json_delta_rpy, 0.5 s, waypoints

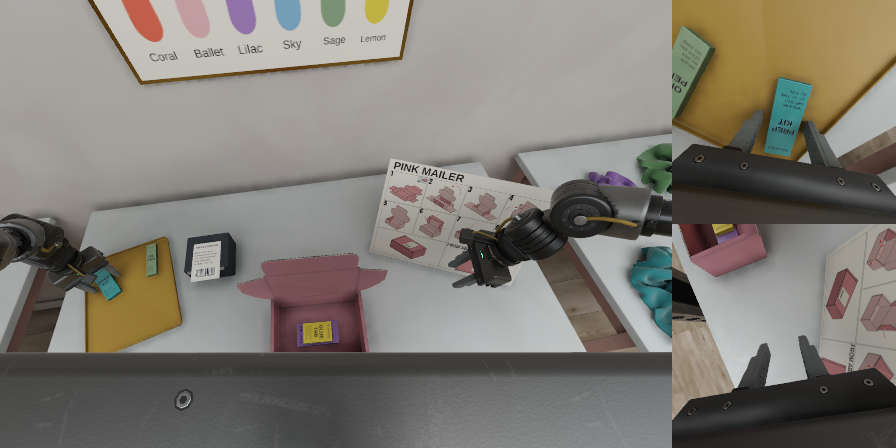R 375 -287 172, 0 34 -94, 100 0 0, 40. L 412 669 21, -1 0 -100, -72 69 0, 58. Base. Head 0 59. Camera 119 1 829, 52 0 -86, 0 -100 0

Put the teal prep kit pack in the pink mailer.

{"right": {"position": {"x": -0.4, "y": -0.3, "z": 0.0}}, "left": {"position": {"x": -0.2, "y": -1.0, "z": -4.5}, "rotation": {"roll": 0.2, "pitch": -0.1, "yaw": 0.0}, "grip": 0.31}, "base": {"forward": 0.2, "left": 0.0, "turn_left": 0.0}}
